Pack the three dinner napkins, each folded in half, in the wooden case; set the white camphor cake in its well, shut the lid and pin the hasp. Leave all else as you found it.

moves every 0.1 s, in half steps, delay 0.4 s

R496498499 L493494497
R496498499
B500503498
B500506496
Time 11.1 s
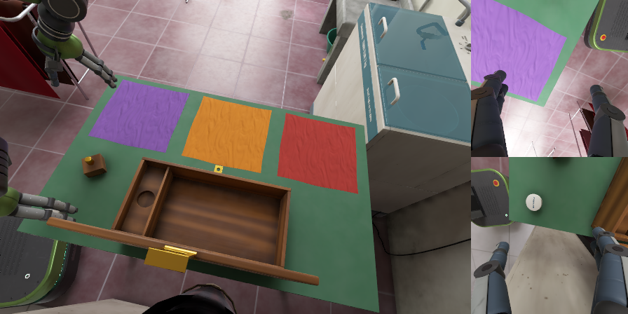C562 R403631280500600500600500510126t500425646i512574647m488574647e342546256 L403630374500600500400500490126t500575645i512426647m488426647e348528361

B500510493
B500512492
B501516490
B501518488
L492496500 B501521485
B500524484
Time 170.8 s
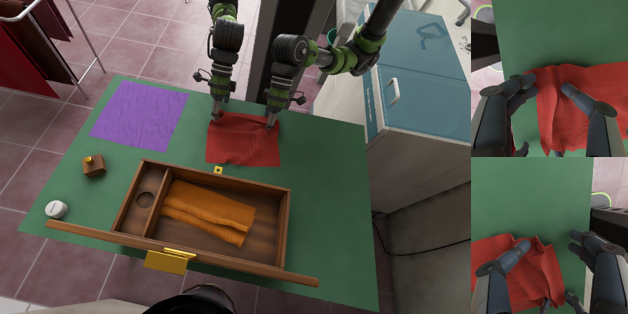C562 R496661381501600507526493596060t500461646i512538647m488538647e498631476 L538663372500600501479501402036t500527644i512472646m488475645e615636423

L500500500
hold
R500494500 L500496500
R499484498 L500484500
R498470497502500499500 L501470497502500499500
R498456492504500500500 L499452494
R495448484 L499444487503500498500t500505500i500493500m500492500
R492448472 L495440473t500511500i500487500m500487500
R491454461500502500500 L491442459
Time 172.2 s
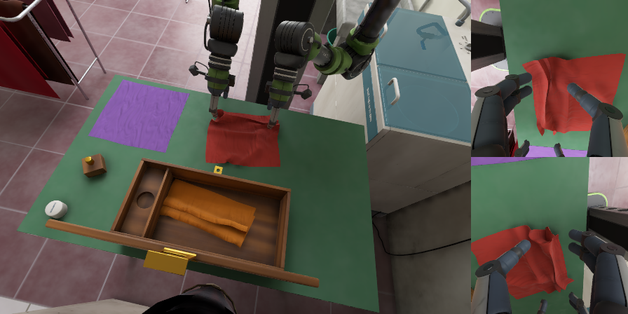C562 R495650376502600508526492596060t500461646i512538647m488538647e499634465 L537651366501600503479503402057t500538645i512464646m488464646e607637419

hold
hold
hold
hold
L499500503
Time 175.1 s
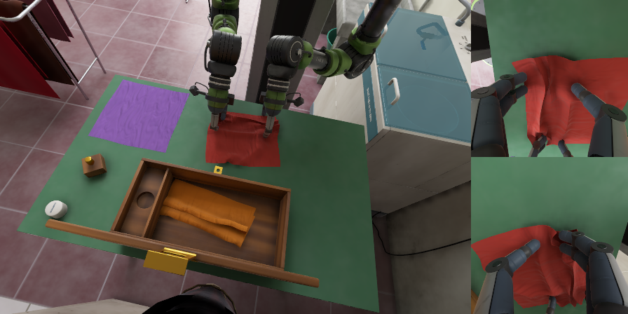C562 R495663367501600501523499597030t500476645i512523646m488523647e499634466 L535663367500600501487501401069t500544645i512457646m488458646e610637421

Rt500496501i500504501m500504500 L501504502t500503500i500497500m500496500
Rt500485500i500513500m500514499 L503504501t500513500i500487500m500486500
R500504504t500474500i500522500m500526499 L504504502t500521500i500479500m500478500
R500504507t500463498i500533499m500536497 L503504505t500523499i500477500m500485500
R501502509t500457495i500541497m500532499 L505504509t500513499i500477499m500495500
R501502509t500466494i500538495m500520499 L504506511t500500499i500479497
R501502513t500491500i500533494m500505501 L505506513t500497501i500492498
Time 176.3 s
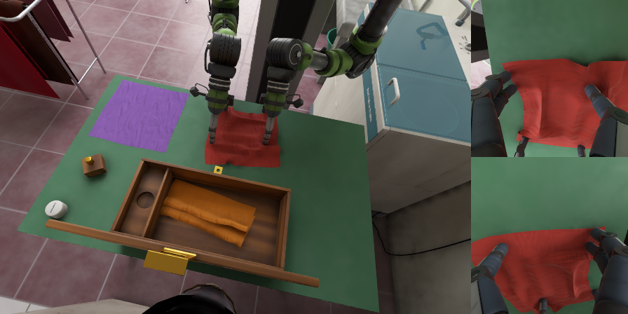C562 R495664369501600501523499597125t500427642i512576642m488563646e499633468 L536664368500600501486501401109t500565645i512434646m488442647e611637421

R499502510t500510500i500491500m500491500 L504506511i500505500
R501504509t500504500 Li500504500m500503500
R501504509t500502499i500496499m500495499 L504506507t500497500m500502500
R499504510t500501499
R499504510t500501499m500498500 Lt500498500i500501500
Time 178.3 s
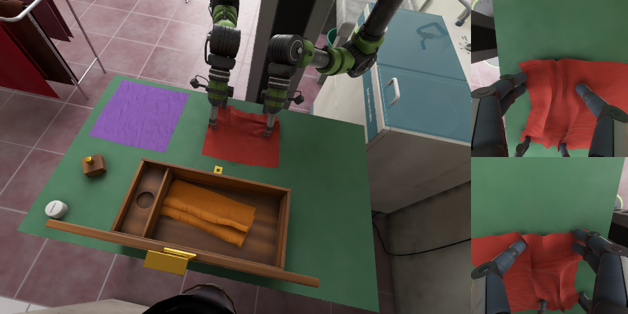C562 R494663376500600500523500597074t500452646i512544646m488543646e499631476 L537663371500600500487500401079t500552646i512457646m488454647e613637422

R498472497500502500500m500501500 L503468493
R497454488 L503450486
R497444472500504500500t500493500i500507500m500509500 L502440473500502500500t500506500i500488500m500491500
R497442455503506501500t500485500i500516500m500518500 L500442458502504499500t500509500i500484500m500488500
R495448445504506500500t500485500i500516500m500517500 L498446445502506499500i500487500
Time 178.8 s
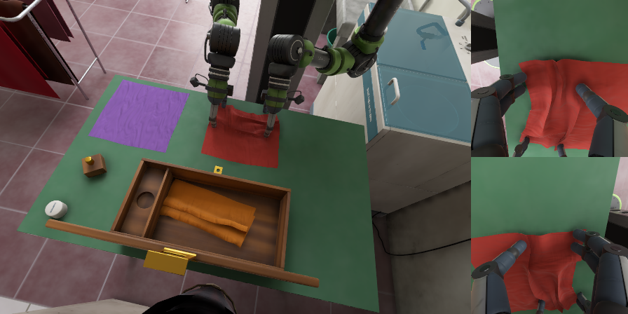C562 R494663377500600500523500597071t500455646i512544647m488541647e499631477 L537663371500600501487501401079t500551646i512457647m488454647e613637422

R494454443504506500500t500490500 L496452442502506499500
R497468460 L498466457
R499482479
hold
hold
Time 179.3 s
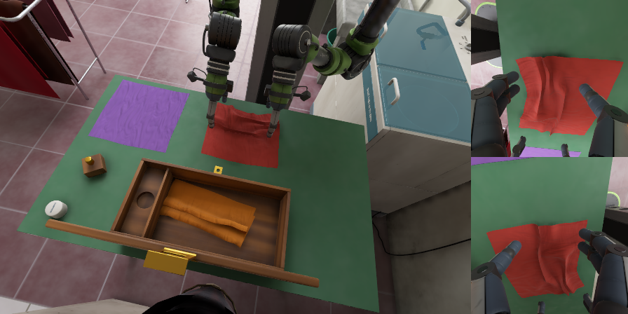C562 R493651369500600502526498597100t500441646i512558647m488558647e499635460 L537651363500600502484502401099t500559646i512442647m488443647e603637417

R501498502
hold
Rt500508500i500491500m500492500 L499502503t500493500i500508500m500507500
R501500502t500511500i500488500m500489500 L497504507t500490500i500511500m500511500
Rt500511500i500488500m500489500 L496506512t500490500i500511500m500511500
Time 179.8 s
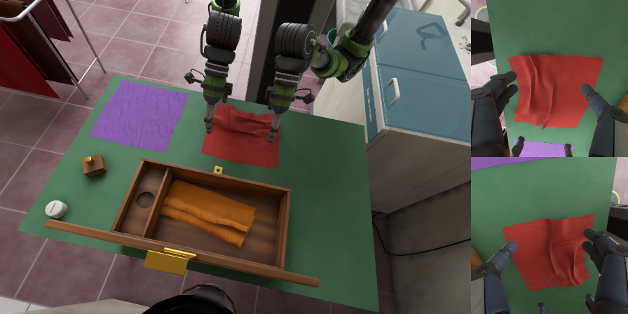C562 R493648365501600503527497596104t500439646i512560647m488560647e499636455 L537648359500600502483502401100t500559646i512442647m488442647e601637415

R504500502t500511500i500488500m500489500 L495506515500502500500t500490500i500511500m500511500
Rt500511500i500488500m500489500 L493506516t500490500i500512500m500511500
R503502501t500511500i500488500m500489500 L493508516t500490500i500512500m500511500
R503502501t500511500i500490500m500489500 L493508516498502501500t500489500i500512500m500512500
R503502501498498501500t500504500i500497500m500497500 L493508516t500488500i500510500m500511500
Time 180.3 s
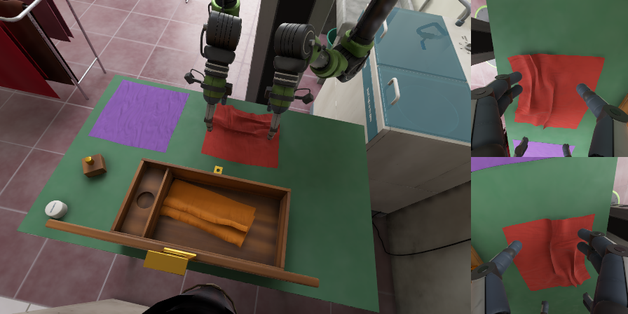C562 R493649365501600503527497596082t500450646i512549646m488549647e499636455 L536649360500600502483502401080t500550646i512452647m488452647e601637416

Rt500502500i500497500m500498500 L493508516t500495500i500505500m500505500
R504500502t500504499i500497499m500497499 L493508516t500494500i500504500m500505500
Rt500510498i500492499m500492499 L493508516500502500500t500495498i500504499m500504499
Rt500503500i500498500m500498500 L493508516t500497500i500502500m500502500
R503500501497500499500t500499501i500501501m500500501 L493508516t500499500m500501500
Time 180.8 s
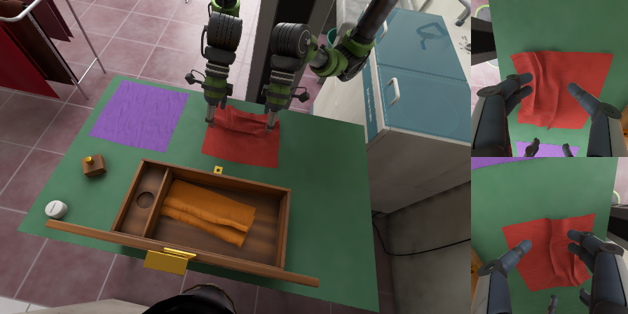C562 R493649365500600502527498596056t500463646i512535647m488536647e499636456 L534650363500600501482501402048t500534646i512469647m488468647e603637417

R503502501t500496501 L493508516
Rt500498500 L494506517500502500500
R504502502498498501500 L494506517
L493508516
L492512514
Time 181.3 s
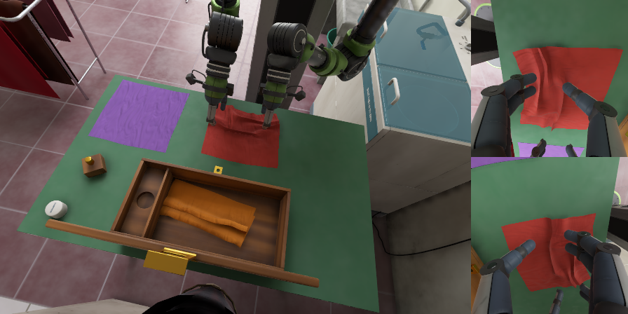C562 R494649365500600501526499596048t500467646i512532647m488533647e499636456 L533652366500600501481501402041t500530646i512471647m488471647e604637417

L495516510
L498522508
L500528504
L501530502498502501500
L501532502
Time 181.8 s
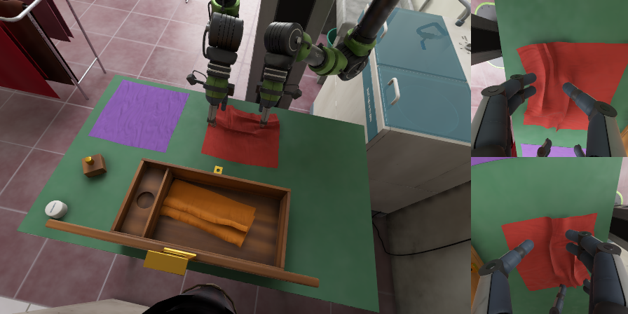C562 R494650365500600500525500597050t500466645i512533647m488534647e499636457 L531654369500600501480501402041t500530646i512471647m488472647e604637418

L501532502
L501528502
L501520502
L501512502
hold
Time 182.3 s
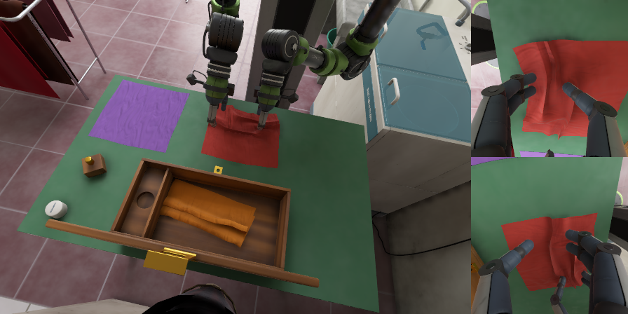C562 R494650365500600500525500597050t500466645i512533647m488534647e499636457 L531660369500600501479501402041t500530646i512471647m488472647e607637419

hold
Lt500504500i500496500m500496500
Lt500514500i500486500m500486500
Lt500526499i500474499m500474499
L503504501t500532498i500467498m500467498
Lt500528497i500470497m500470497
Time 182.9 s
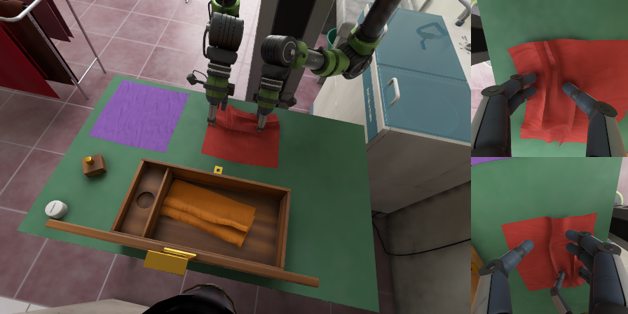C562 R494650365500600500525500597050t500466645i512533647m488534647e499636457 L531663369500600500479500402041t500530646i512472647m488472647e608637420

Lt500515497i500477496m500477496
Lt500503499m500493498
L501500502t500491502i500507502m500509502
Lt500482503i500519504m500518504
L502500499t500477502i500524503m500521503
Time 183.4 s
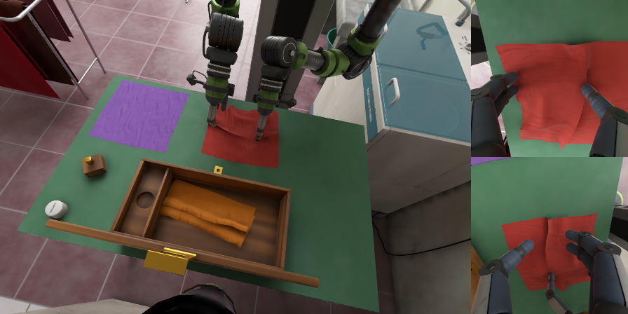C562 R494650365500600500525500597050t500466645i512533647m488534647e499636457 L531664369500600501479501402110t500564643i512437644m488436644e608637420

Lt500480501i500519501m500516501
Lt500486500i500515500m500513500
L503504501t500490500i500510500m500510500
L503504501i500508500
Lt500495500m500505500
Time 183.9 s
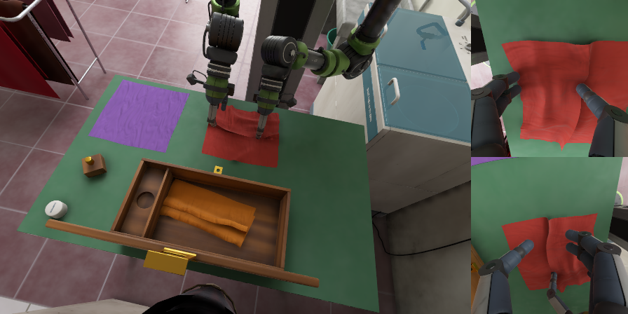C562 R494650365500600500525500597050t500466645i512533647m488534647e499636457 L531663369500600500479500402077t500547645i512452646m488452647e608637420

L504504500
hold
L504504500t500497500
L504504500t500498500
Li500502500m500501500
L504504500
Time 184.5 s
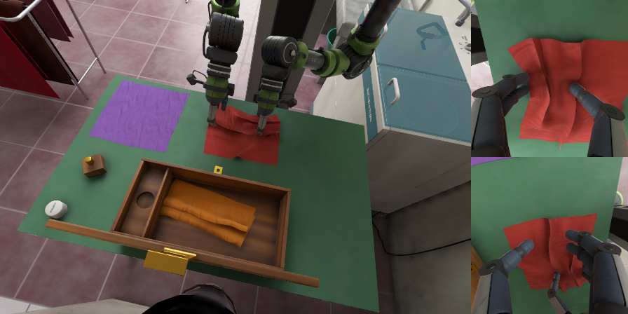C562 R494650365500600500525500597050t500466645i512533647m488534647e499636457 L531663368500600500479500402062t500541645i512461646m488461647e608637420

Lt500499500
L503504498
L505498497
L507488496
L509470495
L509452492
L515444479t500507500i500492500m500492500
L522444463t500515500i500485500m500485500
L528450450t500513500i500486500
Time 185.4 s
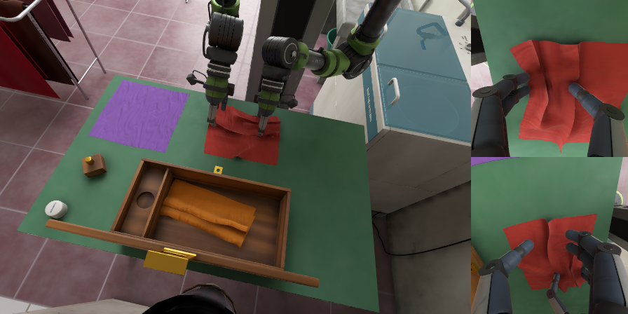C562 R494650365500600500525500597050t500466645i512533647m488534647e499636457 L532662368500600500479500402060t500540645i512462646m488462647e608637420

L529458448
L521470462t500503500
hold
hold
hold
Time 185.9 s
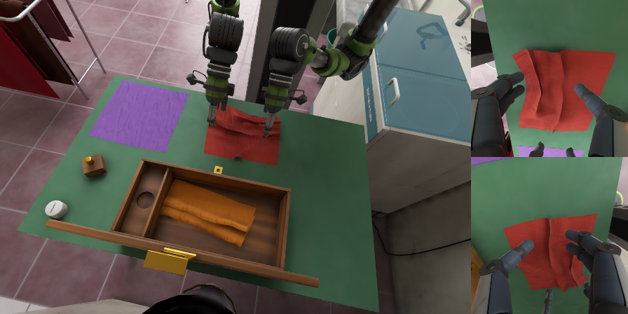C562 R494650365500600500525500597050t500466645i512533647m488534647e499636457 L536652361500600501479501402086t500552646i512449647m488449647e604637417

hold
L501500502
R501502502t500501500i500499500m500498500 L501502502t500492500i500509500m500508500
R501504502t500505499i500496499m500495499 L501504502t500488500i500512500m500512500
R503508501t500503500i500496500m500496500 L502508503t500488500i500512500m500512500
R503510501500498500500t500504499i500497499m500496499 L502510503t500488500i500512500m500512500
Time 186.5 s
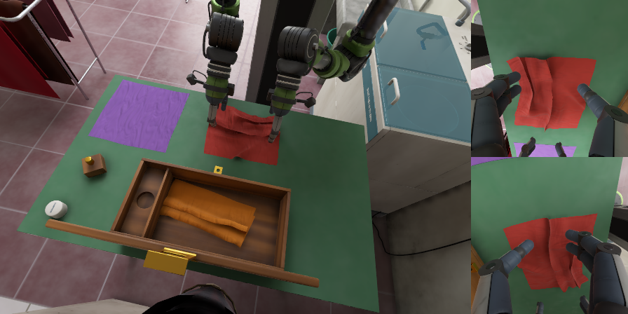C562 R494650365500600500525500597050t500466645i512533647m488534647e499636457 L538649357500600501479501402089t500554646i512448646m488447647e603637416

R503510501t500509498i500493498m500492498 L502512503t500488500i500512500m500512500
R502512503t500502500i500498500m500498500 L502512503t500488500i500511500m500512500
R501512502t500506499i500494499m500494499 L502512503t500496500i500503500m500503500
R503512501t500496501i500502501m500503501 L502512503t500497500i500502500m500503500
R503510501500498500500t500497501 L499510503t500496499i500503499m500503499
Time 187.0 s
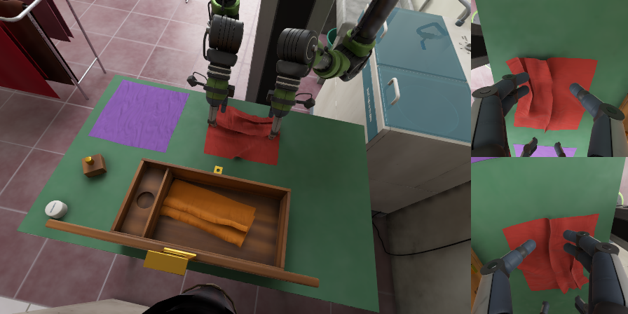C562 R494651365500600501525500597039t500472644i512528646m488528646e499636458 L538651357500600500479500402056t500537646i512464647m488464647e603637417

R504510502 L499510503t500490498i500508499m500508499
R502512503 L501510502t500497500i500502500m500502500
R501512502 L502512503t500493498i500505499m500505499
R501514502 L502514503t500504501i500498501m500498501
R503514501500498500500 L502516503
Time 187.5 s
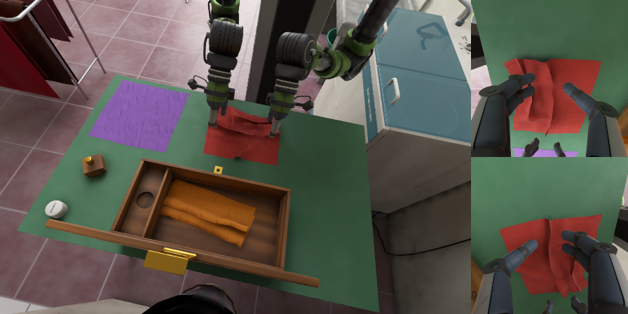C562 R494654365500600501524499597039t500472645i512527646m488528646e499635459 L538653358500600500479501402038t500528645i512472646m488472646e605637418

R503518501 L501520502
R501522502 L501524502i500499500m500499500
R501526502 L501528502
R501528502 L501530502
R501524502 L501528502
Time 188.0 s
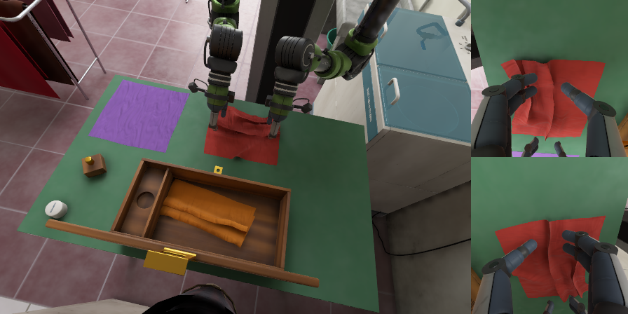C562 R495657365500600501523499597040t500471645i512528646m488528647e499635460 L538656358500600500479500402038t500528645i512473647m488473647e606637419

R501522502 L501524502
R501516502 L501516502
L501510502
hold
hold
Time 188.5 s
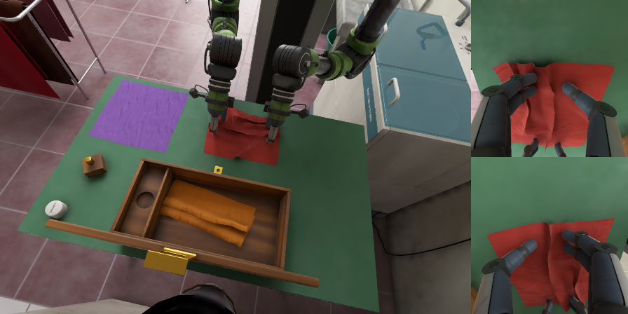C562 R495662365500600501523499597040t500471645i512528646m488528647e499635463 L538662358500600501479501402039t500529646i512472647m488472647e608637420

Rt500503500i500497500m500496500 Lt500496500i500504500m500504500
Rt500511500i500489500m500489500 Lt500489500i500511500m500511500
Rt500505499i500497499m500496499 Lt500494498i500504499m500504499
Rt500512497i500493498m500491498 Lt500489497i500509498m500510498
R501506502500500500500t500516495i500490497m500487497 Lt500486495i500512497m500516496
Rm500489497
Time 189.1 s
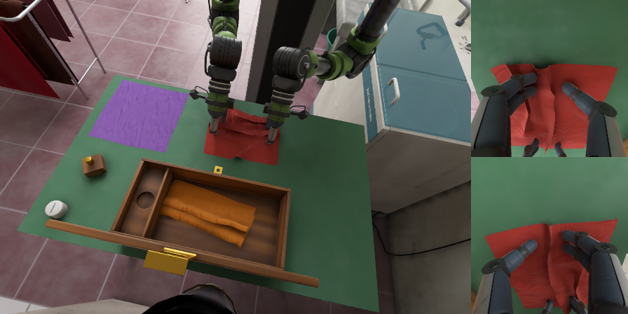C562 R495663365500600500523500597036t500473645i512525646m488527647e499635463 L538663358500600500479500402036t500526646i512474647m488473647e608637420

Ri500492498m500490498 Lt500491497
Rt500506499i500494499m500491498 Lt500494499i500507499m500508499
R500500500i500495499m500493499 L500502500
R500500500t500504500i500496500
Rt500500501i500498501m500498501 Lt500501501i500502500m500501500
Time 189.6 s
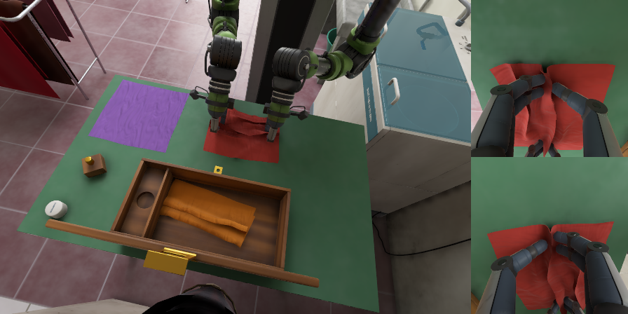C562 R495664365500600500523500597006t500490641i512513643m488514644e499635464 L538664358500600501479501402004t500509641i512487644m488488643e609637420

Rt500498502i500500502m500500502 Lt500503502i500500501m500500501
Rt500497502i500502502m500501502 Lt500504503i500498502m500499502
R500502500t500497502m500502501 Lt500504503m500498502
Rt500497502 Lt500503502
Rt500497502i500503502m500503502 L501504502t500508502i500493502m500492502
Lt500510502i500492502m500491502
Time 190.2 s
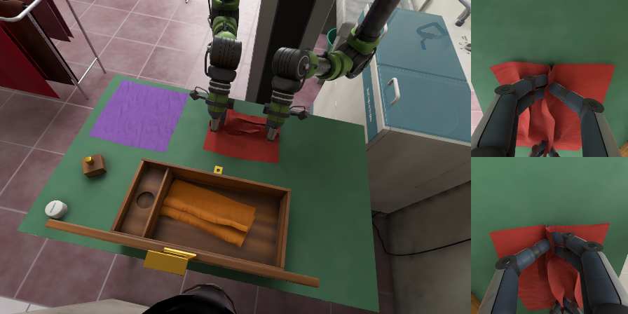C562 R495664365500600500523500597000t500493642i512508644m488508644e499634464 L538664358500600500479500402000t500508642i512490644m488490644e609637420

Rt500496502 Lt500511502i500490502m500490502
Lt500509502i500491502m500491502
Lt500508502i500492502m500492502
R500500500 L500500500500500500500i500493502m500493502
Li500493502m500493502
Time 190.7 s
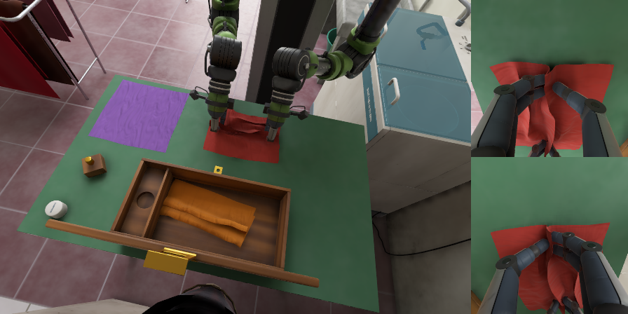C562 R495663365500600500523500597001t500491644i512509645m488509645e499634464 L538663358500600500479500402012t500516644i512486645m488486645e609637420

Li500494502m500494502
Rt500498501
Lt500501501
Li500497502m500497502
Lt500499500m500498501
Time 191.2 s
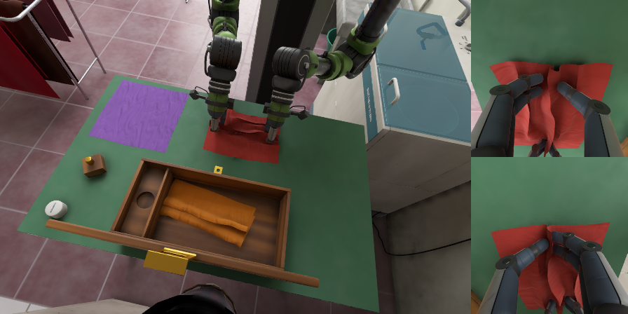C562 R495663365500600500523500597003t500490644i512509645m488510646e499635464 L538663358500600500479500402023t500521646i512481646m488481647e608637420

L502506503i500498501m500499501
Lt500497500i500498501
Lt500497499i500499500m500499500
L501508502t500497499i500499501m500499500
Lm500499500
Li500499501m500500501
hold
Li500500501
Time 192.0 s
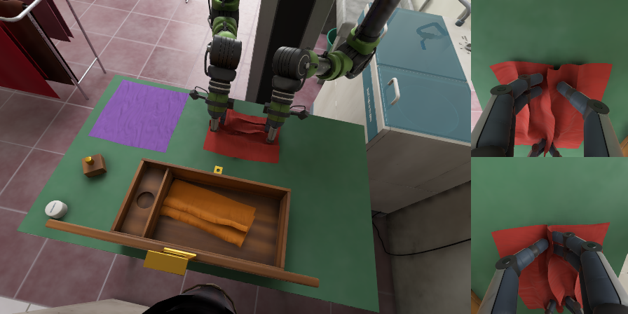C562 R495663365500600500523500597003t500489644i512510646m488510646e499635463 L538663358500600500479500402020t500519646i512482647m488481647e608637420

Lm500501500
hold
hold
Rt500505500i500494499m500494499 Lm500501500
hold
Rm500495498 Li500501500
Rt500503499 Lm500502500
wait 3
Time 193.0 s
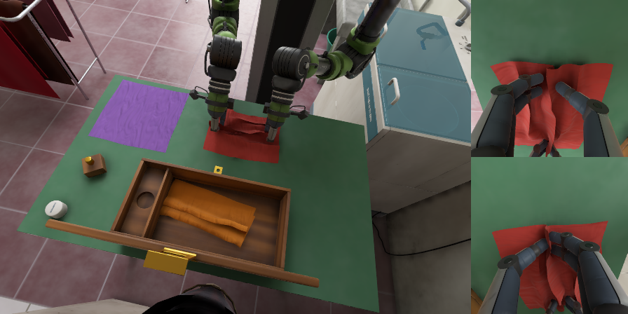C562 R495663364500600500523500597000t500491645i512506645m488506645e499635463 L538663358500600500479500402019t500518645i512482647m488482647e608637420

hold
Lm500502499
hold
Li500501500
Lm500501500
hold
Li500502500m500499500
Lt500501500i500507499m500507499
Lt500493500
hold
Li500507499m500507499
Lt500496500i500507499m500506499
Li500507499
Li500506499
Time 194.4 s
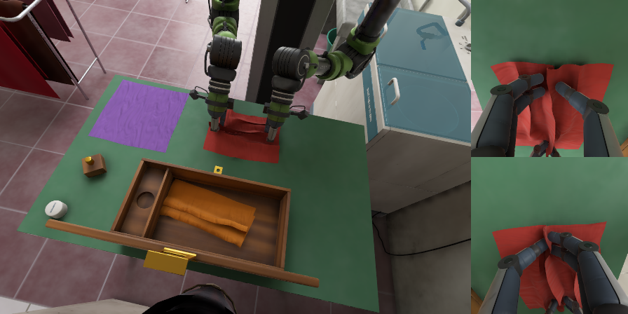C562 R495663364500600500523500597000t500491645i512506645m488506645e499635463 L538663358500600500479500402012t500516646i512485646m488489646e608637420

hold
hold
hold
R502500503 L501504506
R502498503 L501502506
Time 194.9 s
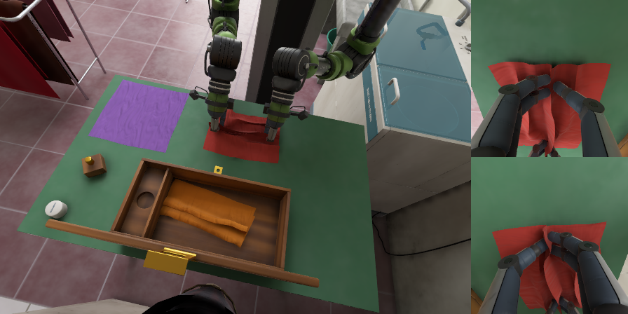C562 R495663364500600500523500597000t500492645i512506645m488506645e499635463 L537663357500600499479499402002t500514646i512494645m488495644e608637420

R502494503 L501496506
R499488503 L502490503
R500476504 L501478502
R500466504 L500466500
R503456505 L500456500
R504452507 L500450500
R504452507 L499452498
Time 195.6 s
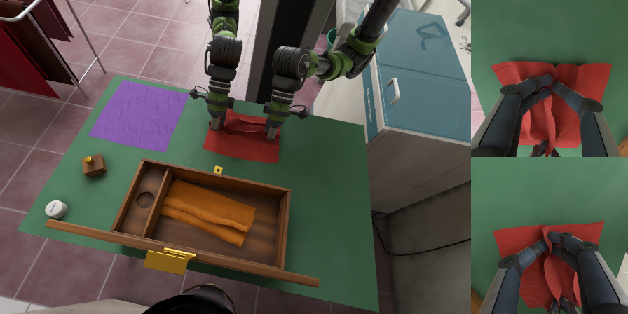C562 R495662365500600500523500597000t500492645i512506645m488506644e499635463 L538662358500600500479500402000t500512646i512495645m488495644e608637420

R501458506500502500500 L500456500
R500472504 L500472500
hold
R501494502
hold
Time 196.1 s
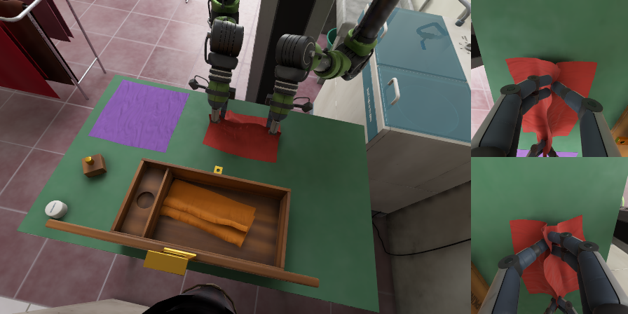C562 R495652366500600500523500597000t500492645i512506645m488505644e499635460 L537653357500600500479500402000t500512646i512495645m488495644e604637417

hold
hold
R500478496496500500500 L500478496496500500500
R497456488492502502500 L496454489494500501500
R488432472488506503500 L488430472489500502500
R479422454488510503500 L479422454488500503500
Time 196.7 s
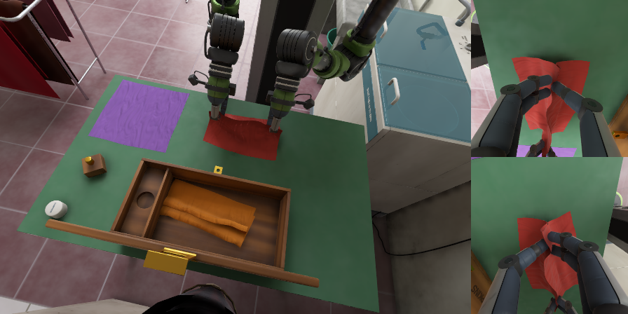C562 R495651366500600500524500597000t500492645i512506645m488505644e499636459 L537651357500600500479500402000t500512646i512495645m488495644e603637417

R470430431490512503500 L472430430
R468444412492512502500 L468444412492500502500
R468466393497510502500 L468466393
R471482382498508501500 L471482382
R475494380 L475494380500500500500
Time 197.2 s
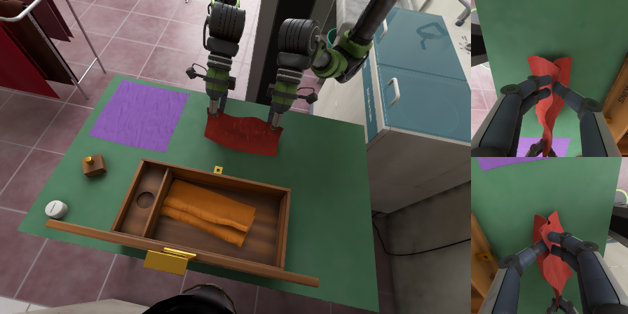C562 R493640360499600494527506596000t500492645i512506645m488505644e499637447 L535640352499600494479494402000t500512646i512495644m488495644e595636411

R476498382500504500500 L477498381
R478502385502504499500 L478502385502500499500
R478506390503502498500 L478506390504500500500
R479512396506502499500 L479514396506500499500
R480522405506500499500 L482522404507498500500
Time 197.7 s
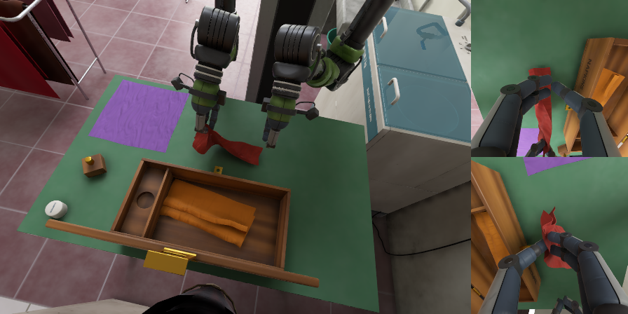C562 R486634337497600493533508594000t500492645i512506645m488505644e497635422 L528635329498600493479493402000t500512646i512495644m488496644e583631396

R483534414506500499500 L483534414507500500500
R485544425505498497500 L487544424506500499500
R489554434503498498500 L489554434504500500500
R488562442502498499500 L488562442
R490564448 L490564448500500500500
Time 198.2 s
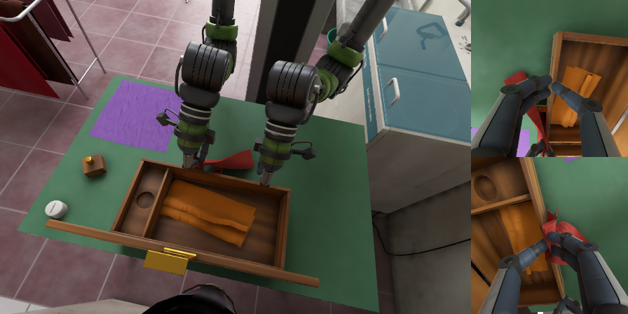C562 R482637316499600496534504594000t500492645i512506645m488505644e496630406 L524637308500600497479497402000t500512646i512495644m488496644e577625384

R491560454 L491560450498502501500
R493548457496498500500 L491550450497506502500
R492538460494498501500 L491536450495508503500
R492524460490498503500 L491522450490508503500
R492512460487498505500 L491512450486506504500
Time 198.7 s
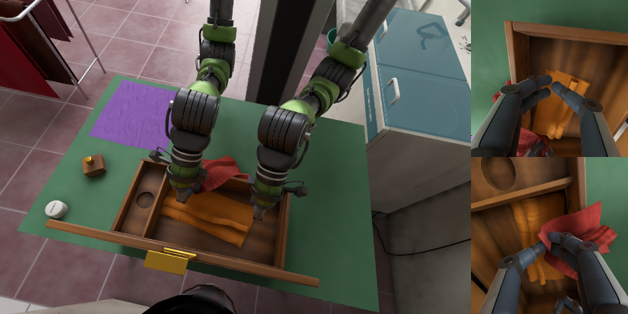C562 R479649301500600500533500594000t500492645i512506645m488506644e494625397 L521650292500600501479501402000t500512646i512496644m488496644e574619375

R493502462486498504500 L490504452484506505500
R495500468486496504500 L492500460486506504500
R497498479 L496498474
hold
hold
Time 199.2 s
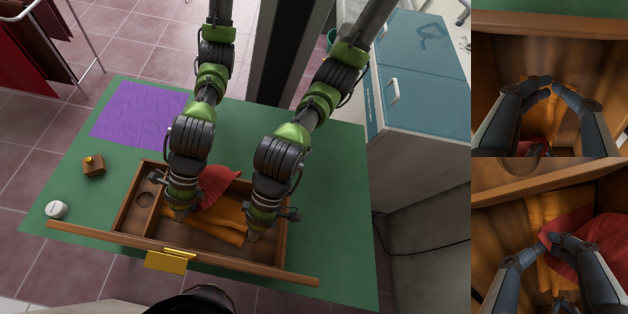C562 R477656292498600495532505595000t500492645i512506645m488506644e493623394 L519656281499600496475495403000t500512646i512496644m488496644e573616370

hold
hold
hold
hold
hold
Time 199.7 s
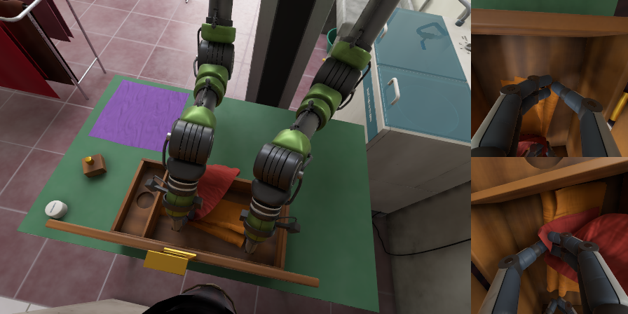C562 R476656288497599490530510595000t500492645i512506645m488505644e493623394 L518656276497600491473490404000t500512646i512496644m488496644e572615369

hold
L503482505498496501500t500507500i500487502m500487502
L504464507498490501500t500516500i500478502m500478502
L505444513500486500500t500523500i500475502m500475502
L507434519500484500500t500521500i500476501m500476501
L511430533502486499500
L514430547503488501500
L520438568504490500500
L525448585504492500500
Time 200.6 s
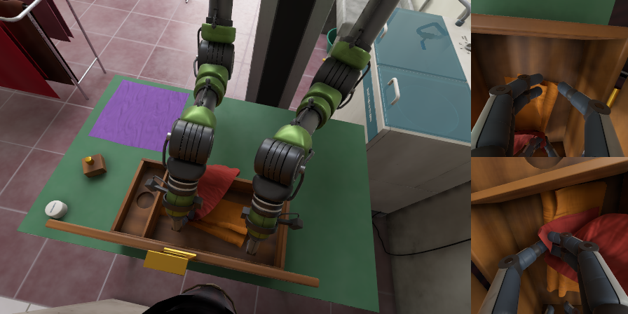C562 R476656288497599490530510595000t500492645i512506645m488505644e493623394 L518651278497599490478490403038t500529646i512474647m488474647e572615370

L528466605506494499500
L528478616
L528490623506500499500
L529496625508500498500
L525498616
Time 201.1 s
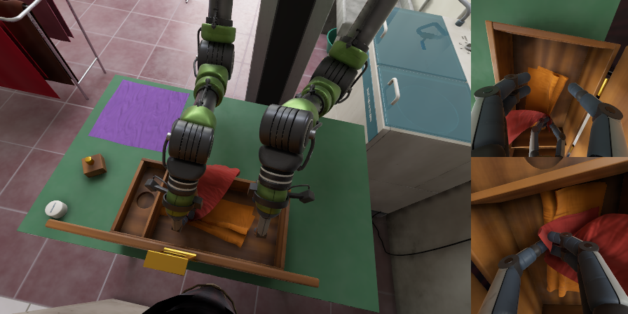C562 R476656288497599490530510595000t500492645i512506645m488505644e493623394 L522638290498600492486491401059t500539646i512462647m488462647e574620376

L522500599506500499500
L516500565
hold
hold
L499500503502500499500
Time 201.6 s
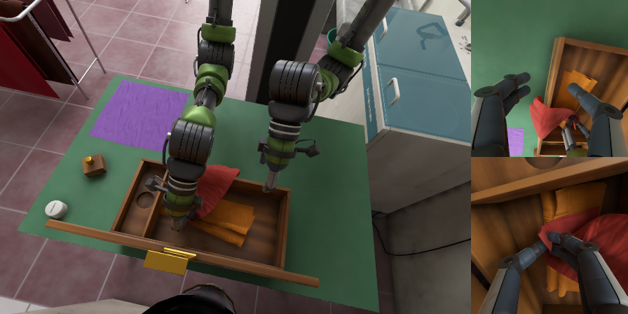C562 R476656288497599490530510595000t500492645i512506645m488505644e493623394 L527636314499600495487495401059t500539646i512462647m488462647e579628390

hold
hold
R502486503 L504496502502500508500t500505500i500495500m500495500
R502474503500502500500 L509494504503502517500
R503458505 L512490504504502526500
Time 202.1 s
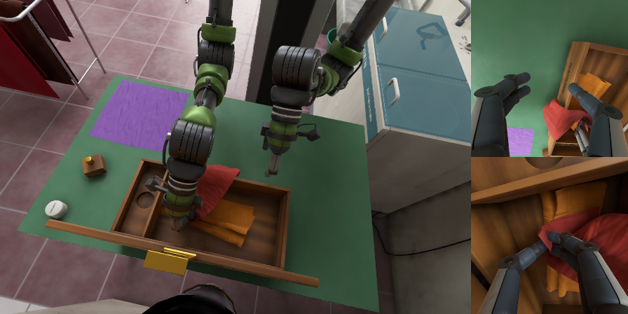C562 R476656288497599490530510595000t500492645i512506645m488505644e493623394 L528636320499600497487497401059t500539646i512462647m488462647e580629392

R502448508500502500500 L513488506504502530500
R503438510499502498500 L515486505506500534500
R504432514 L515488505507500535500
R506424517500504500500 L514486503507502538500
R509418523 L515488505507502538500
